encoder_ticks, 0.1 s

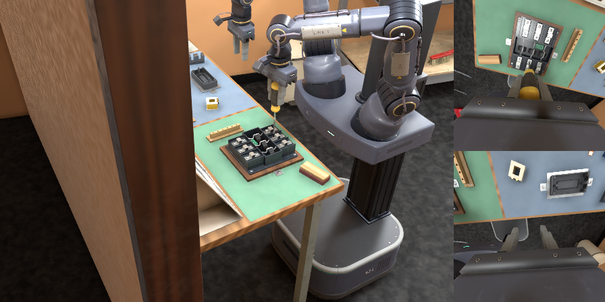R joints -46 -3 -48 114 -23 69 7, 339 -290 1028, 0 0 -100, 0 -100 0, 45. L joints -18 25 18 92 -24 78 54, 416 57 1066, -1 0 -100, 19 -98 0, 29. Torso joints 501. Base. Camera 1146 1092 1915, -36 -67 -64, -88 48 0
1522,2019,1504,3347,1781,2829,2128,45,1845,2328,2257,3095,1772,2939,2666,29,501,0,0,2048

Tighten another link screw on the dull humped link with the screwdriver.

1522,2019,1504,3347,1781,2829,2128,45,1799,2324,2197,3093,1793,2931,2948,0,501,0,0,2048
